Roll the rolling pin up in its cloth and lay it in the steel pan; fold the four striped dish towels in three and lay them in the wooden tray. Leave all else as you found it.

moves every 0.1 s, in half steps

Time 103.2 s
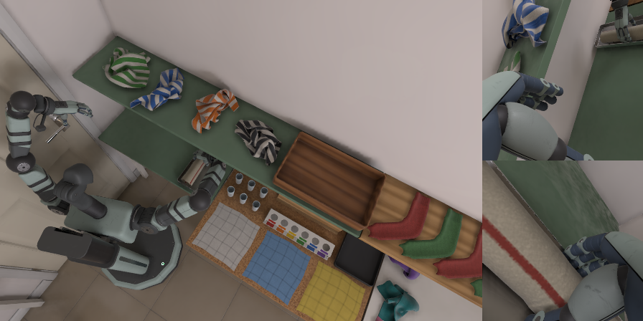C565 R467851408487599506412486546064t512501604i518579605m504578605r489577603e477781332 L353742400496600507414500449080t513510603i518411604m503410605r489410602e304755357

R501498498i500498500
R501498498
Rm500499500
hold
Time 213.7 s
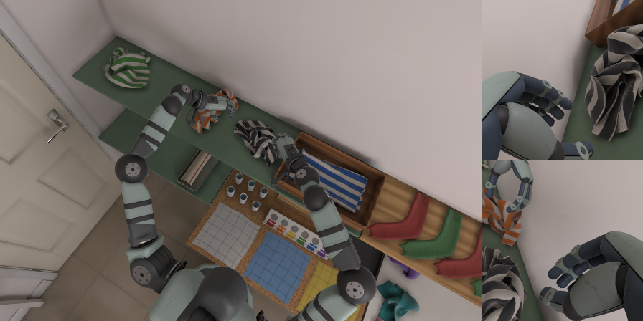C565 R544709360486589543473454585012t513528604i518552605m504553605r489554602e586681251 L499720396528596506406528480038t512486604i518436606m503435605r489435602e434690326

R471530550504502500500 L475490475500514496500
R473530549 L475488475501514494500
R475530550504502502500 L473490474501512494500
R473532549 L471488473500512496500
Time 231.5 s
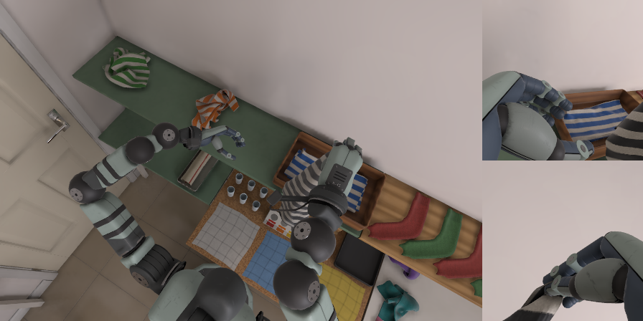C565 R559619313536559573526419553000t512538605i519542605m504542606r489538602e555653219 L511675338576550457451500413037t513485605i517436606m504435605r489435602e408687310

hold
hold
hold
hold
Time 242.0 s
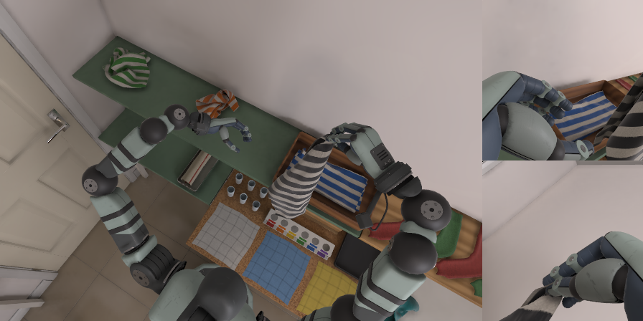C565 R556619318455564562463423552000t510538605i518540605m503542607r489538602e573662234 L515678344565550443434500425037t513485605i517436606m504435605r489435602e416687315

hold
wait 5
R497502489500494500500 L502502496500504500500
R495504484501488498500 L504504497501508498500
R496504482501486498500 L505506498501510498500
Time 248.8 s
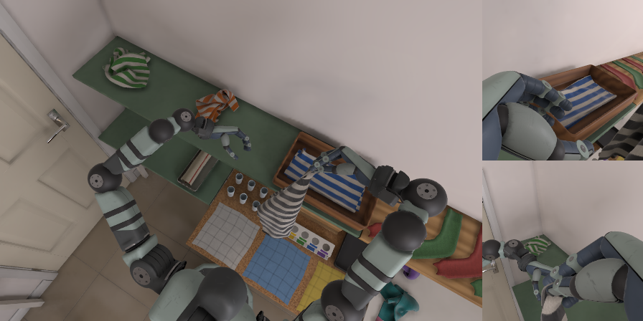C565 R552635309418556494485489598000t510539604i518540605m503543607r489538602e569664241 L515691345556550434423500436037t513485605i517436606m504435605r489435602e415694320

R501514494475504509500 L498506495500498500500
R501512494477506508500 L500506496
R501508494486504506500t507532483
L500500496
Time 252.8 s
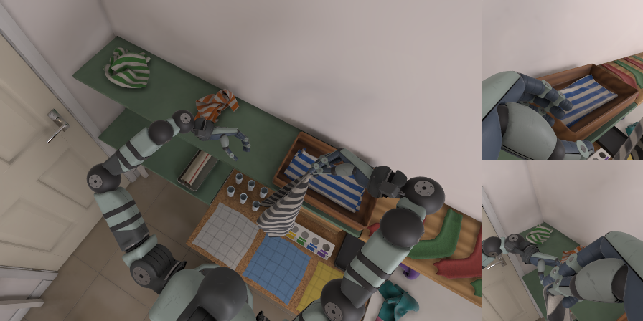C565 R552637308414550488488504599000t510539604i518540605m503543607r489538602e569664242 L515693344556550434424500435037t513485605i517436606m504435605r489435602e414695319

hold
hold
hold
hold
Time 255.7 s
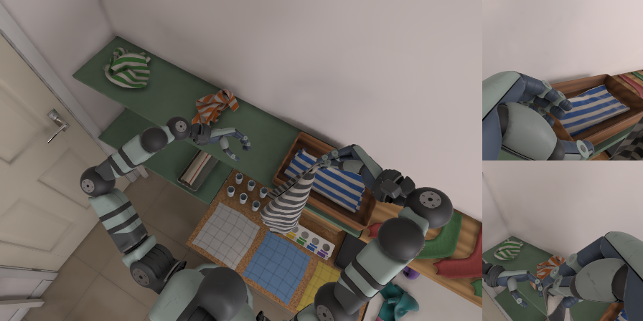C565 R554631311414550511515504599000t510539604i518540605m503543607r489538602e565661240 L515686341566550444436500423037t513485605i517436606m504435605r489435602e411693316

R505486498500516500500 L499486488500492500500
R507488499500518500500 L501486489500490500500
R504488500500516500500 L501486489500490500500
R504486500502516501500 L501486489500490500500
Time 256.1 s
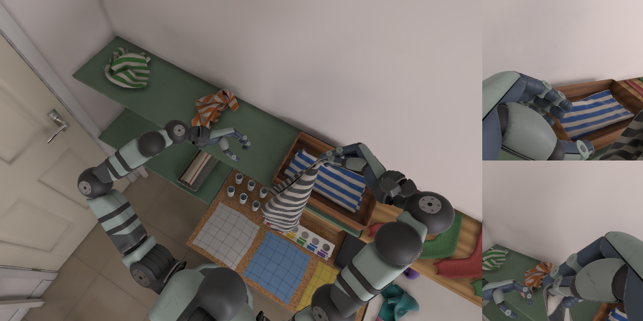C565 R556628312416550521527503596000t510539604i518540605m503543607r489538602e563660239 L515684340570550449441500419037t513485605i517436606m504435605r489435602e411692315

R505486498501516503500 L501486489500490500500
R507488499500516500500 L501486489502490501500
R507488499500516500500 L501486489502492501500
R505486498500516500500 L501484489500492500500
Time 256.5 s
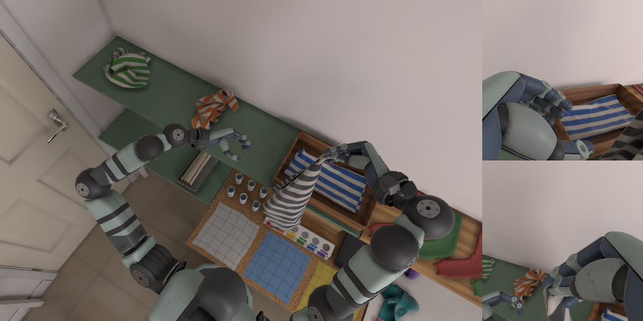C565 R557626313419550531538503593000t510539604i518540605m503543607r489538602e561659239 L516681339573550454447500415037t513485605i517436606m504435605r489435602e410690314

R505486498500518500500 L501484489500490500500
R504488500500516500500 L500486491500490500500
R504492497500510500500 L500492491
R502496496
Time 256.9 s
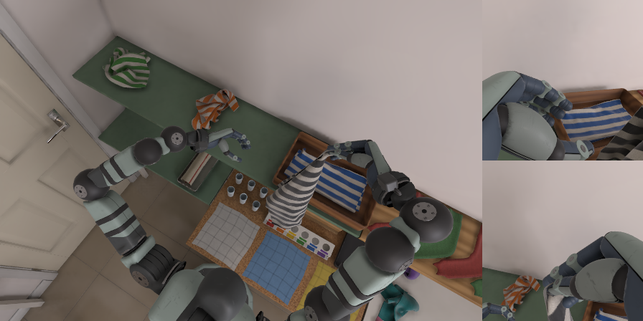C565 R558624314423550538546503589000t510539604i518540605m503543607r489538602e559659239 L515679338576550458451500413037t513485605i517436606m504435605r489435602e410688313

hold
hold
hold
hold
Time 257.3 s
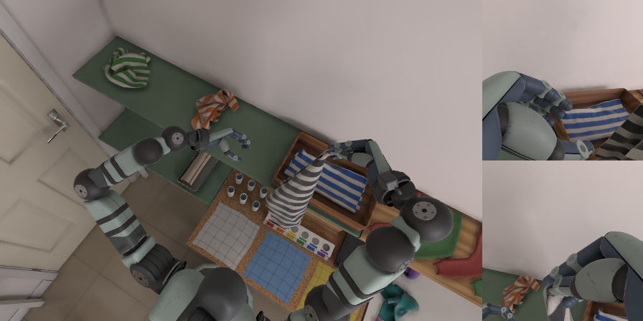C565 R558624314423550538546503589000t510539604i518540605m503543607r489538602e559659239 L516679338576550458451500413037t513485605i517436606m504435605r489435602e410688313

hold
hold
hold
hold
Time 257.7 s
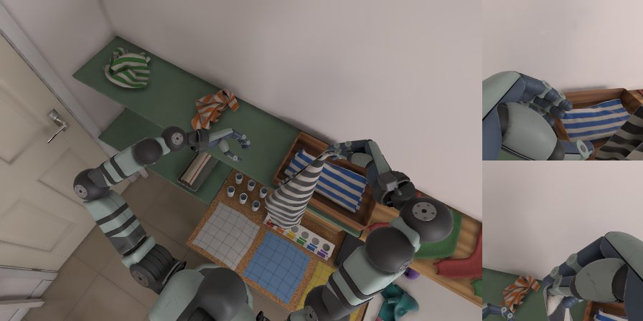C565 R558624314423550538546503589000t510539604i518540605m503543607r489538602e559659239 L516679338576550458451500413037t513485605i517436606m504435605r489435602e410688313

hold
hold
hold
hold
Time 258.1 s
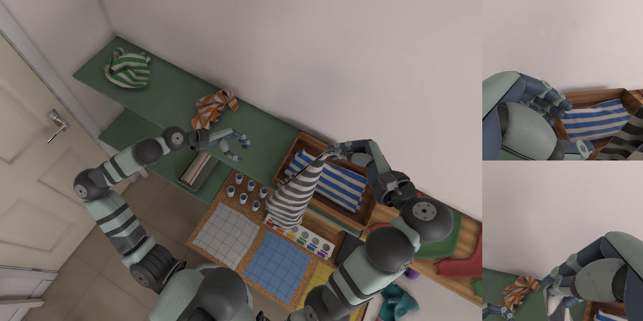C565 R558624314423550538546503589000t510539604i518540605m503543607r489538602e559659239 L516679338576550458451500413037t513485605i517436606m504435605r489435602e410689313

hold
hold
hold
hold
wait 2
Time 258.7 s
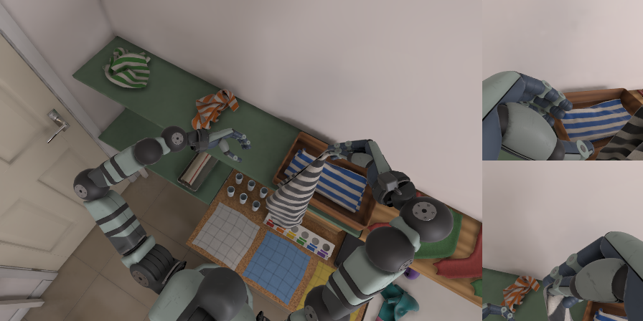C565 R558624314423550538546503589000t510539604i518540605m503543607r489538602e559659239 L516679338576550458451500413037t513485605i517436606m504435605r489435602e410689313

hold
hold
hold
hold
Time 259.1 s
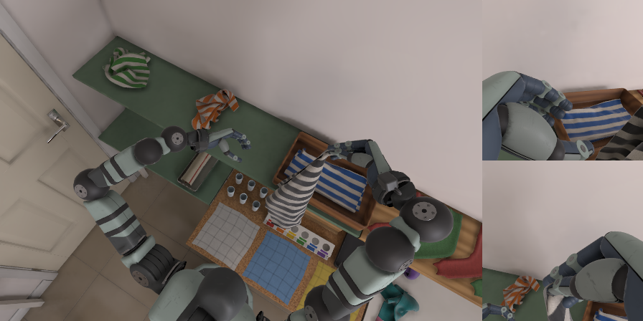C565 R558624314423550538546503589000t510539604i518540605m503543607r489538602e559659239 L516679338576550458451500413037t513485605i517436606m504435605r489435602e410689313

hold
hold
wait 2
B500504500
B498515500
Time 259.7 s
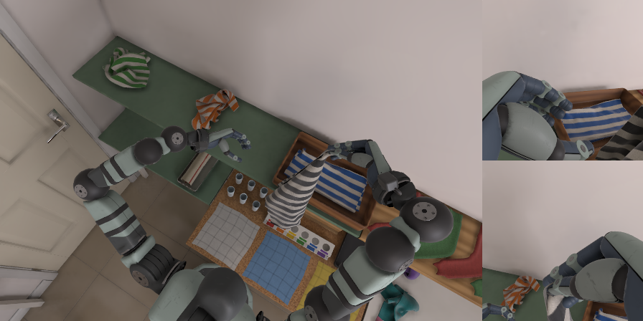C565 R558624314422550538546503589000t510539604i518540605m503543607r489538602e558659239 L515679338575550458451500413037t513485605i517436606m504435605r489435602e410689313

B496530500
B495541500
B495546500
B495545500
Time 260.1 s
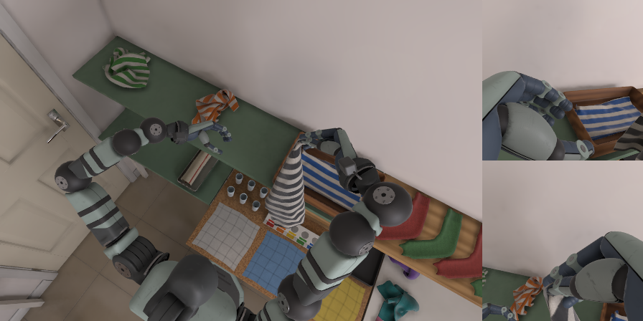C565 R544624320422550538546503589000t510539604i518540605m503543607r489538602e544659245 L501679344576550458451500413037t513485605i517436606m504435605r489435602e395689319

B496538500
B498525500
hold
hold
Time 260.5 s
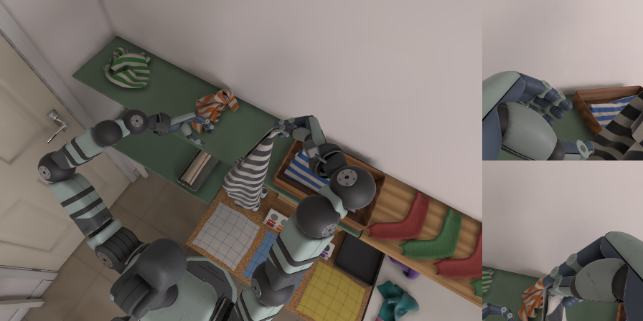C565 R532623326423551538546503589000t510539604i518540605m503543607r489538602e534659249 L489679350576550457451500413037t513485605i517436606m504435605r489435602e386688324

hold
hold
hold
hold
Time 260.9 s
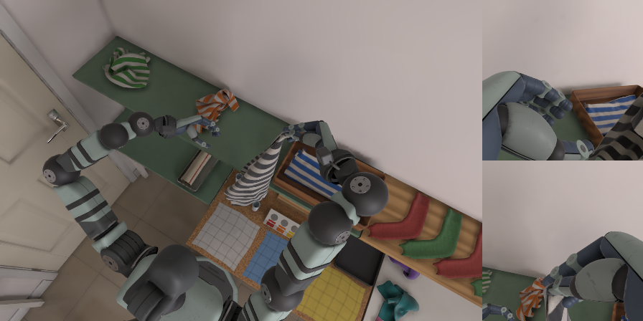C565 R534624324422550538546503589000t510539604i518540605m503543607r489538602e534659249 L492679348575550458451500413037t513485605i517436606m504435605r489435602e386689323

hold
L501498498
hold
hold
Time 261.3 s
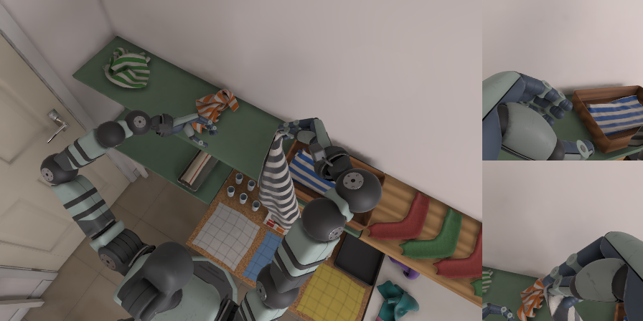C565 R533624325423550538546503589000t510539604i518540605m503543607r489538602e534659249 L491679349576550458451500413037t513485605i517436606m504435605r489435602e386688323

L503498495
hold
hold
hold
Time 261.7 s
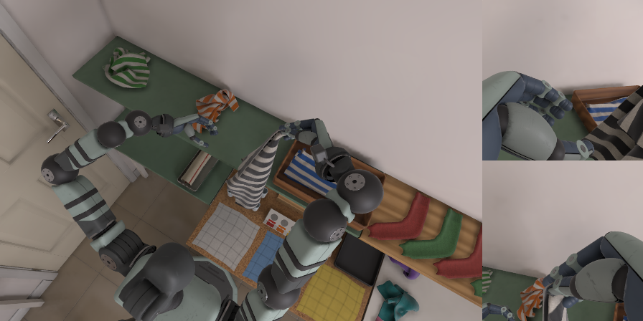C565 R533624325423550538546503589000t510539604i518540605m503543607r489538602e534659249 L491679349576550458451500413037t513485605i517436606m504435605r489435602e386688323

hold
R503500495
hold
R500500500504500497500 L498500499
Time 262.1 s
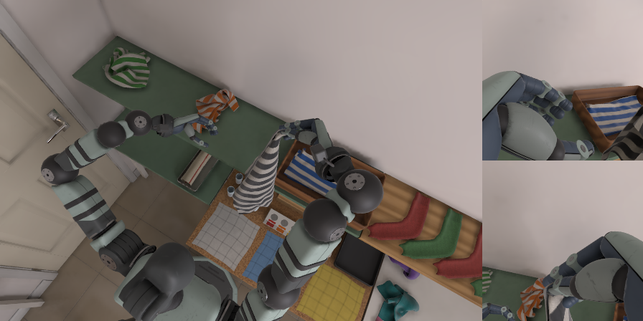C565 R533624325423550538546503589000t510539604i518540605m503543607r489538602e534659249 L491679349576550458451500413037t513485605i517436606m504435605r489435602e386688323

R491500513509500491500 L486504509
R484502525514500487500 L477508517
R482502533517500486500 L473510522
R485502533517498486500e493504512 L474510523
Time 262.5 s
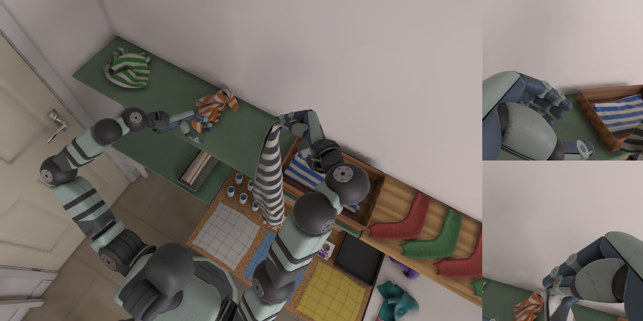C565 R530624332427553543545490589000t510539604i518540605m503543607r489538602e532659252 L486681353576550458451500413037t513485605i517436606m504435605r489435602e384691323

R486502531517498486500e499502506 L477510522
R494502528517500486500e497504510 L479510518
R504504530517500486500e500510516 L477508517
R512504533517500486500e510510515 L476508519
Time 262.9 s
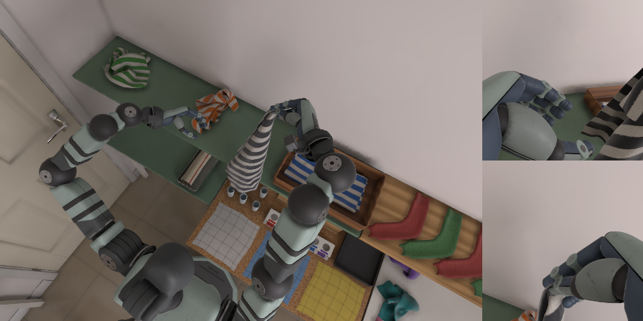C565 R529625339432555549542475587000t510540604i518539605m503543607r489538602e531660254 L481683358576550458451500413037t513485605i517436606m504435605r489435602e382693323

R515504535517502486500e517510511 L475508521
R517504536514502487500 L478510520
R517506536514500487500 L478508520
R515506535516500488500 L476508519
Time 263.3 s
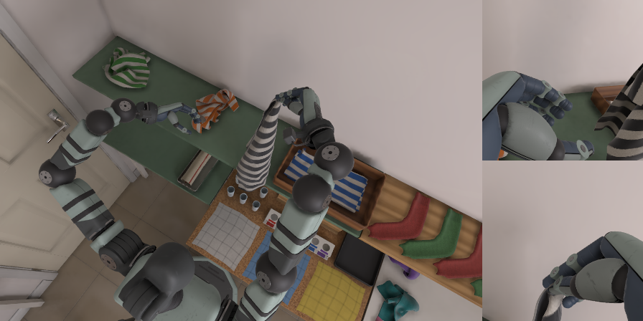C565 R533626347437556554540464584000t510540604i518539604m503543607r489538602e534663257 L477685363576550458451500413037t513485605i517436606m504435605r489435602e380695323

R516504534516500488500 L475508521
R515506531513500489500e514514517 L476510519
R514512528509500491500e519512510 L478510520
R515522522504498497500 L482512520
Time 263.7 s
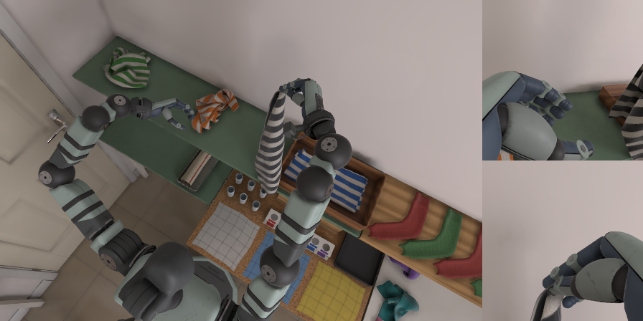C565 R536628356442556559536453581000t510540604i518539604m503544607r489538602e536665260 L471687369576550458451500413037t513485605i517436606m504435605r489435602e379697323

R513532514495496504500 L489516521
R511540508491496509500 L493520521501502503500
R511542506487496511500 L495522522501504503500
R512544504487494511500 L497522523
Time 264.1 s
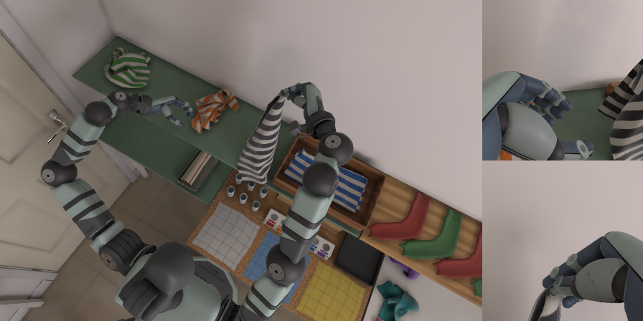C565 R538637359436556553536461585000t510540604i518539604m503544607r489538602e540667261 L469692374574551456449500414037t513485605i517436606m504435605r489435602e380698324

R512544504487494511500 L497522523500502500500
R511544506487494511500 L497520523502502501500
R509542505488494509500 L496520520
R508542502488496509500 L495520522502502501500
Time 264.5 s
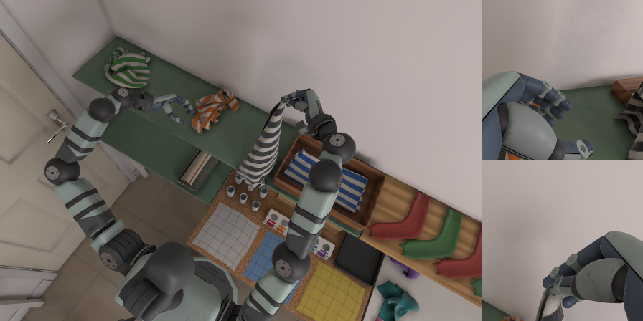C565 R540645361431556546535471589000t510540604i518539604m503544607r489538602e544670263 L468696379574551456448500414037t513485605i517436606m504435605r489435602e381698326

R507544499487496511500 L495522522500504500500
R504546497488498509500e520514506 L495522522
R503546495488498509500e521514502 L495522522502502501500
R503544495488498509500 L495520522502502501500
